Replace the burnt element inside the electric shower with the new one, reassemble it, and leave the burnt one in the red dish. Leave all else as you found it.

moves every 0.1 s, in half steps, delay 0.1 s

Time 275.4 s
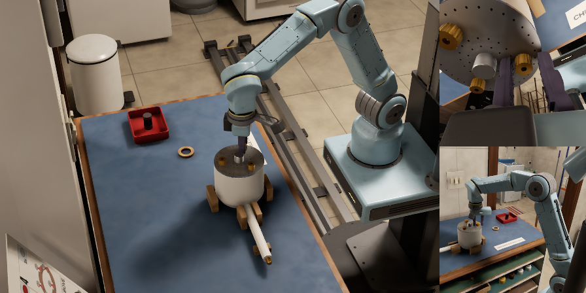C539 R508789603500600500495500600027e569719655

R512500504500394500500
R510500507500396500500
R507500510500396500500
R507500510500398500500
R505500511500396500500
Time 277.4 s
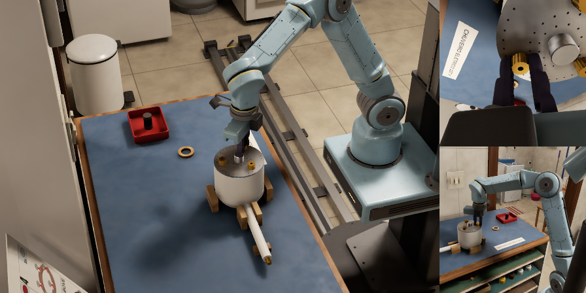C539 R509789608500600500450500413017e565719666

R505500494500602500500
R503500492500602500500
R502500494499602502500
R500500493499604502500
R500500493500602500500
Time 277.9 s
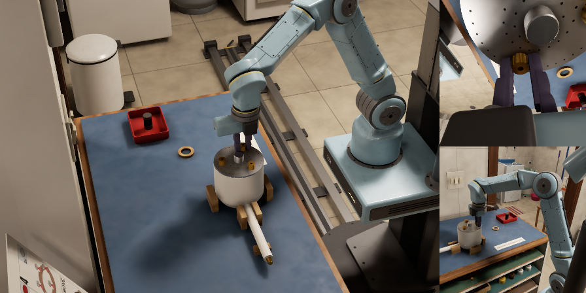C539 R510789607500600500400500491017e568718661

R497500493500602500500
R497500493499604502500
R495500494500602500500
R494500495500602500500
R492500497500604500500
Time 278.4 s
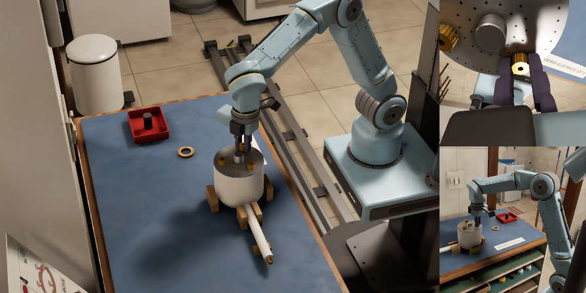C539 R510789605500600500436500577016e570719657

R493500500499608502500
R493500500500608500500
R492500501500606500500
R492500504500608500500
R494500505500608500500
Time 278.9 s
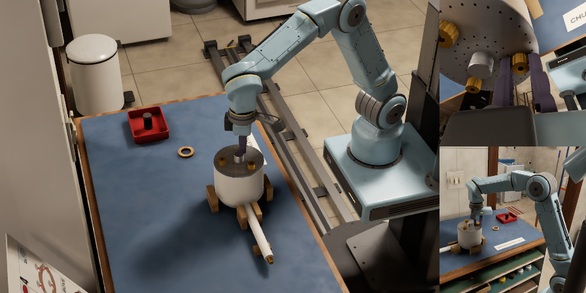C539 R508789604500600500530500595016e571719653

R495500506500608500500e502500494
R494500508500606500500
R496500509500608500500
R499500509500610500500
R500500510500606500500
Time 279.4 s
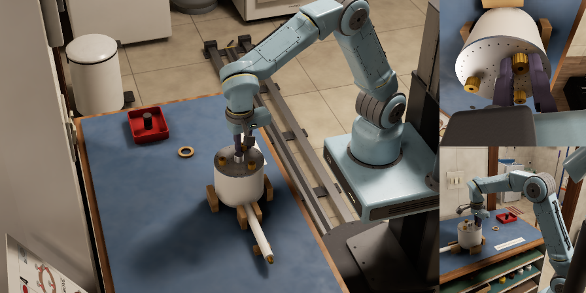C539 R506790606500600500597500524016e573719650

R501500508500608500500
R503500510500608497500
R504500508498606499500
R507500507500608500500
R506500505500598500510
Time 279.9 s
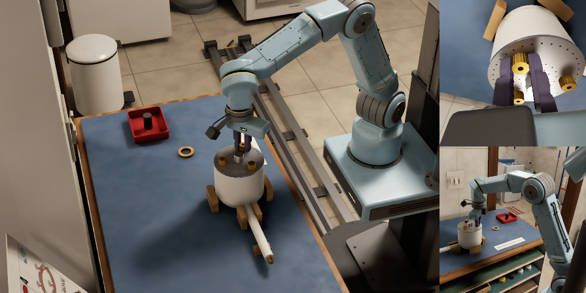C539 R507790608500600500572500430017e577719647

R505500504500558500509
hold
hold
R498500499498490499500
R494500501500452500500
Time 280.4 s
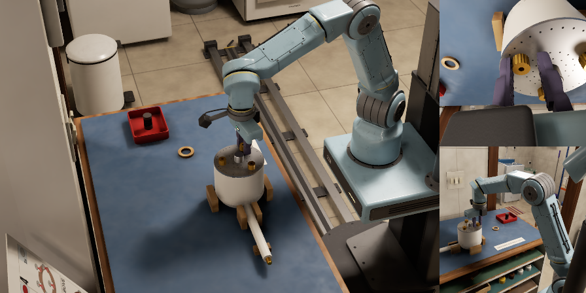C539 R507789608500600500543500410026e577719646

R489500502500416500500
R490500497500400500500
R493500493500394500500
R495500489502394501500
R497500488500394500500
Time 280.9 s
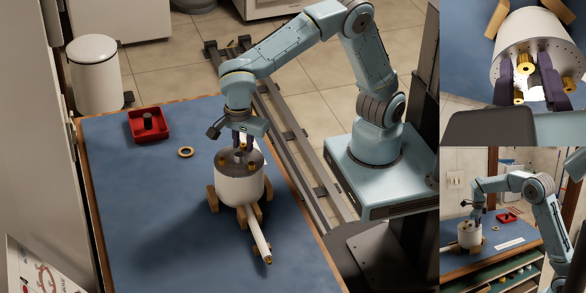C539 R505789608500600500596500471026e573719649

R501500488500394500500
R503500490500394500500
R505500489502394501500
R505500489502394501500
R509500491500394500500
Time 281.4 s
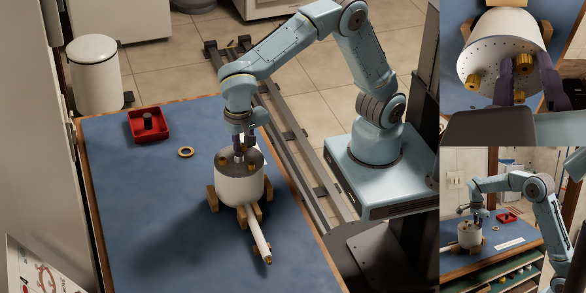C539 R506790604500600500576500565026e571719651

R511500495500392500500
R511500498500394500500
R511500498500392500500
R512500501502392501500
R512500504502394501500
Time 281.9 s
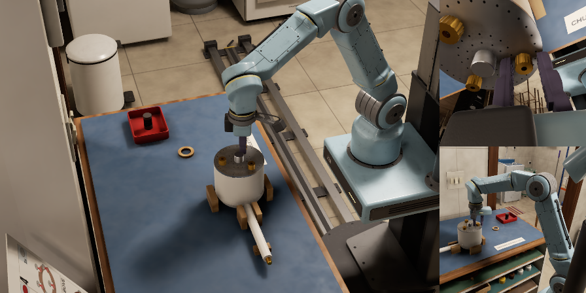C539 R509790604500600500485500599026e570719655

R511500505500396500500
R508500506500394500500
R507500507500392500500
R506500509500394500500
R503500512500396500500
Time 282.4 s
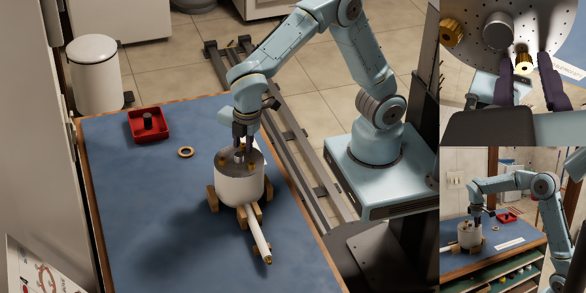C539 R511789605500600500409500541026e569718660

R502500511500400500500
R499500512500398500500
R497502510500398500500e486504522
R495500511502398501500
R491500506500400500500
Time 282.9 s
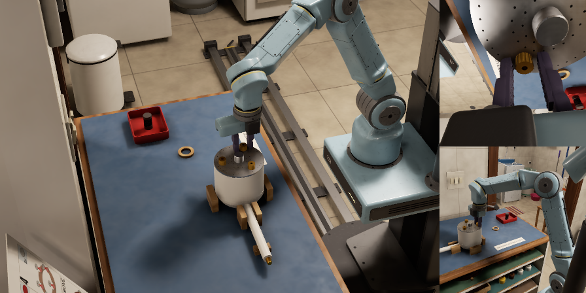C539 R511790608500600500414500449026e566718665

R490500500500398500500
R490500500500414500474
R494500498500454500500
hold
R500500500
